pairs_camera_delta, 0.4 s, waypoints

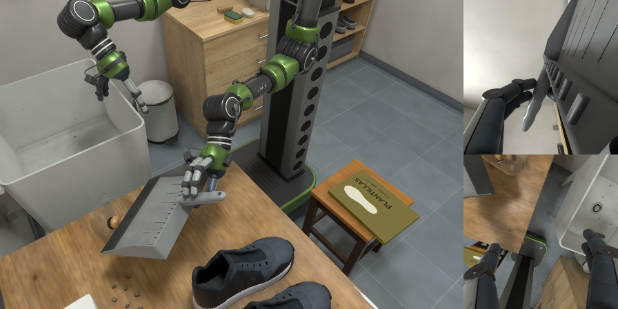R -306 -149 958, 0 68 73, -89 -33 31, 126, tips 0 -75 146, 12 74 147, -12 74 147. L -81 93 742, -35 70 -63, 28 72 64, 17, tips 0 17 143, 12 -14 144, -12 -20 145. Camera 918, 0 -68 -73

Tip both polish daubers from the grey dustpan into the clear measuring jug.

R: position x=+0 y=+0 z=+0 rotation rx=-0.1 ry=+0.0 rz=+0.0 | L: position x=-30 y=-30 z=-18 rotation rx=-3.6 ry=+6.5 rz=-6.4 grip=-15 thumb thumb_x=+0 thumb_y=-21 thumb_z=-9 index index_x=+0 index_y=+15 index_z=-7 middle middle_x=+0 middle_y=+23 middle_z=-10
